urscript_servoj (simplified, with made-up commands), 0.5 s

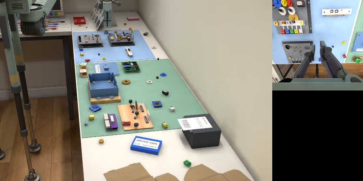R joints -74 112 75 108 64 97 -37, 648 111 939, 0 0 -100, -4 -100 0, 15. Torso joints 568. Base. Camera 416 -1890 1578, 18 86 -48, 98 -20 2
servoj([-1.2851, 1.9530, 1.3073, 1.8836, 1.1244, 1.6926, -0.6396])
rq_move(223)
set_torso([0.568])
set_base([0.000, 0.000, 0.0000])

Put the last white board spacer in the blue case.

servoj([-1.4890, 1.8455, 1.3112, 1.8639, 1.2313, 1.7349, -0.2379])
rq_move(210)
set_base([0.000, 0.000, 0.0001])
